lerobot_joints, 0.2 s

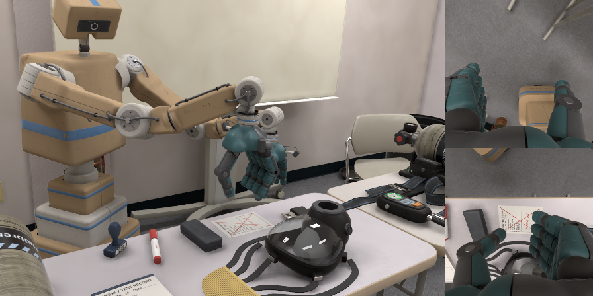R joints 79 15 44 18 -116 -41, 723 -180 853, -2 -1 -100, 60 80 -2, 55, tips 0 -42 180, 43 38 184, 14 38 184, -14 38 184, -43 38 184. L joints 55 16 61 17 -109 99, 677 242 693, 0 0 -100, 0 -100 0, 156, tips 0 97 180, 43 -93 183, 14 -93 183, -14 -93 183, -43 -93 183. Torso joints 334. Camera 1067 -1212 1295, -35 89 -29, 93 38 4
{"right_j1.pos": 78.9, "right_j2.pos": 14.8, "right_j3.pos": 43.8, "right_j4.pos": 18.0, "right_j5.pos": -115.7, "right_j6.pos": -41.4, "right_grip.pos": 35, "right_thumb_x.pos": 0.0, "right_thumb_y.pos": -42.2, "right_thumb_z.pos": 180.3, "right_index_x.pos": 42.7, "right_index_y.pos": 38.3, "right_index_z.pos": 183.7, "right_middle_x.pos": 14.2, "right_middle_y.pos": 38.3, "right_middle_z.pos": 183.7, "right_ring_x.pos": -14.2, "right_ring_y.pos": 38.3, "right_ring_z.pos": 183.7, "right_little_x.pos": -42.7, "right_little_y.pos": 38.3, "right_little_z.pos": 183.7, "left_j1.pos": 55.5, "left_j2.pos": 15.6, "left_j3.pos": 61.3, "left_j4.pos": 17.0, "left_j5.pos": -109.4, "left_j6.pos": 98.9, "left_grip.pos": 100, "left_thumb_x.pos": 0.0, "left_thumb_y.pos": 96.6, "left_thumb_z.pos": 180.2, "left_index_x.pos": 42.7, "left_index_y.pos": -93.4, "left_index_z.pos": 183.4, "left_middle_x.pos": 14.2, "left_middle_y.pos": -93.4, "left_middle_z.pos": 183.4, "left_ring_x.pos": -14.2, "left_ring_y.pos": -93.4, "left_ring_z.pos": 183.4, "left_little_x.pos": -42.7, "left_little_y.pos": -93.4, "left_little_z.pos": 183.4, "t1.pos": 334.3}

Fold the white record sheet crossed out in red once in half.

{"right_j1.pos": 77.7, "right_j2.pos": 14.2, "right_j3.pos": 43.2, "right_j4.pos": 17.5, "right_j5.pos": -113.9, "right_j6.pos": -41.6, "right_grip.pos": 35, "right_thumb_x.pos": 0.0, "right_thumb_y.pos": -42.0, "right_thumb_z.pos": 180.2, "right_index_x.pos": 42.7, "right_index_y.pos": 38.0, "right_index_z.pos": 183.4, "right_middle_x.pos": 14.2, "right_middle_y.pos": 38.0, "right_middle_z.pos": 183.4, "right_ring_x.pos": -14.2, "right_ring_y.pos": 38.0, "right_ring_z.pos": 183.4, "right_little_x.pos": -42.7, "right_little_y.pos": 38.0, "right_little_z.pos": 183.4, "left_j1.pos": 55.5, "left_j2.pos": 15.6, "left_j3.pos": 61.2, "left_j4.pos": 17.0, "left_j5.pos": -109.3, "left_j6.pos": 98.9, "left_grip.pos": 100, "left_thumb_x.pos": 0.0, "left_thumb_y.pos": 96.6, "left_thumb_z.pos": 180.2, "left_index_x.pos": 42.7, "left_index_y.pos": -93.4, "left_index_z.pos": 183.4, "left_middle_x.pos": 14.2, "left_middle_y.pos": -93.4, "left_middle_z.pos": 183.4, "left_ring_x.pos": -14.2, "left_ring_y.pos": -93.4, "left_ring_z.pos": 183.4, "left_little_x.pos": -42.7, "left_little_y.pos": -93.4, "left_little_z.pos": 183.4, "t1.pos": 334.3}
